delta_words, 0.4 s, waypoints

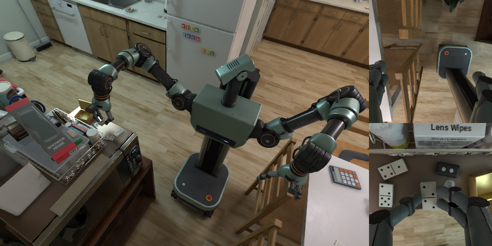R -342 717 608, -19 98 -5, -89 -14 44, 21, tips 0 -21 145, 12 17 146, -12 17 146. L 433 713 301, 0 100 0, -89 0 46, 126, tips 0 75 145, 12 -74 147, -12 -74 147. Camera 775, 6 76 65, 100 -8 0

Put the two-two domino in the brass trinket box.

R left 72 up 9 away 33 ccw 6 tipleft 3 close 15t500502499i500498499m500498499 L left 2 tipaway 0
